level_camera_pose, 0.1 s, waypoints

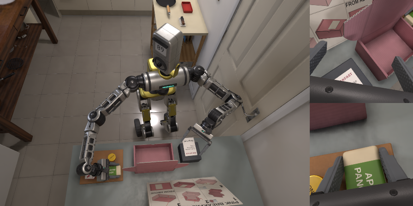R -153 1131 184, 70 70 9, 12 0 -99, 58. L 262 948 285, -51 61 -61, -77 0 64, 110. Base. Camera 2018, 5 86 50, 100 -6 0
R462783296570570509512500401058 L565737321449561439423500564110 B500500500

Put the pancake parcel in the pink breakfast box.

R464777298570571509513500401048 L566737321449560439424501565110
